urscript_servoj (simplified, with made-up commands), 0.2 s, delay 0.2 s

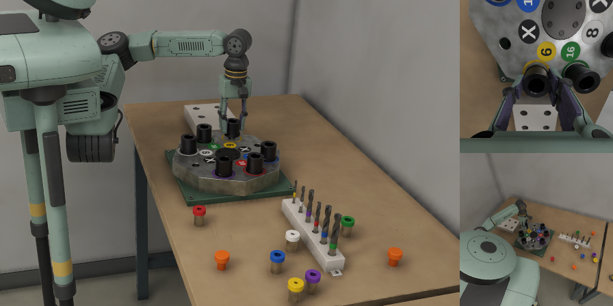R joints -68 108 75 107 68 99 57, 665 80 106, 0 0 -100, -98 18 0, 43. Torso joints 607. Base. Camera -100 -1281 787, 44 78 -44, 88 -46 5
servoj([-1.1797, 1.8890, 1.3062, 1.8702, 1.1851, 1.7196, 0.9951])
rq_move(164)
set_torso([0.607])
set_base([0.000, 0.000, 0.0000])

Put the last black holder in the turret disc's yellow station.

servoj([-1.1813, 1.8742, 1.3232, 1.8854, 1.2028, 1.7037, 0.9908])
rq_move(184)
set_base([0.000, 0.000, -0.0001])
